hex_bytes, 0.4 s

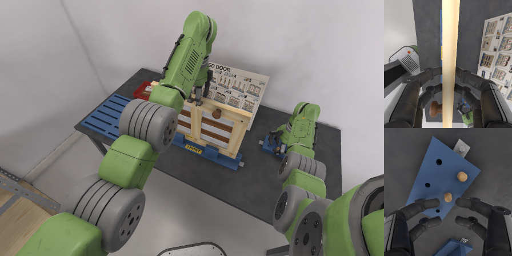R 414 768 479, -14 99 -2, 10 0 -99, 25, tips 19 -21 130, 18 20 130, -18 20 130, -18 -20 131. L 23 474 517, 1 100 0, 44 0 90, 15, tips 18 16 146, 18 -15 146, -18 -14 146, -18 16 146. Base. Head -9 52. Camera 1529, 0 79 62, 100 0 0

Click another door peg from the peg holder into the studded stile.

7F380B829800800800CD1800800800800800800800800800800800800800800800800800800FED800800800800800800800800800800800800800800800800800
